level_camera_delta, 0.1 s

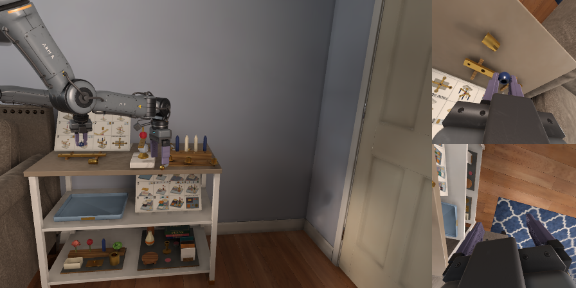R -214 346 1112, 0 100 0, 59 0 -81, 94. L -664 372 1391, -17 95 25, -82 0 -57, 25. Base. Camera 1225, 1 24 97, 100 -5 0

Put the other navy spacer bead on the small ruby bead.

R500500500 L550476511500513500490 B500500500
